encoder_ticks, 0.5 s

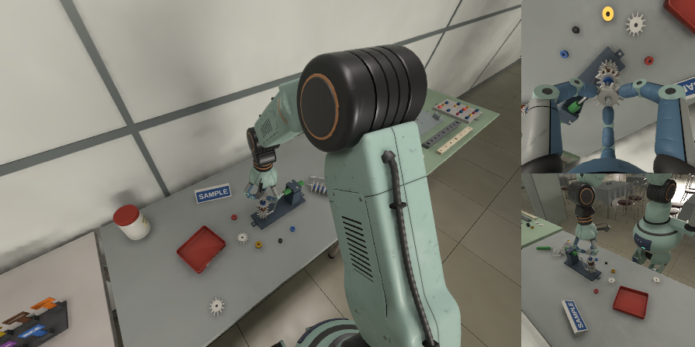R joints -2 27 105 -1 42 -29, 475 15 154, -1 0 -100, 86 52 -1, 34, tips 0 -25 133, 22 13 132, -21 13 132. Torso joints 291. Base. Camera 47 182 754, 65 -24 -73, -35 -94 0
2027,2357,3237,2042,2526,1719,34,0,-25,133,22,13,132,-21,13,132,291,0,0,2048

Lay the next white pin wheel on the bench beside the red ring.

1996,2379,3114,2038,2627,1746,19,0,-19,130,14,8,129,-14,8,129,291,0,0,2048
